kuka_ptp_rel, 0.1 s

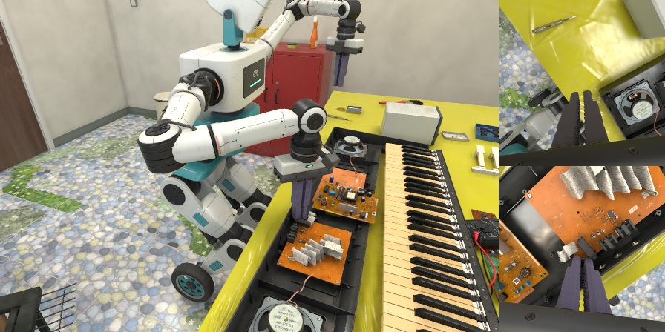R joints 75 74 -67 111 -91 99 86, 406 -376 36, 1 1 -100, -77 -64 -1, 6. L joints -26 134 44 105 130 -88 106, 400 269 207, 0 0 -100, 91 -42 0, 8. Torso joints 193. Base. Camera 506 -974 516, -32 81 -50, 93 36 0

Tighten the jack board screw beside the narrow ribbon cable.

R: PTP_REL {A1 -0.10, A2 -0.45, A3 0.16, A4 -0.34, A5 -0.31, A6 0.14, A7 10.84}
L: GRIP(8.8)
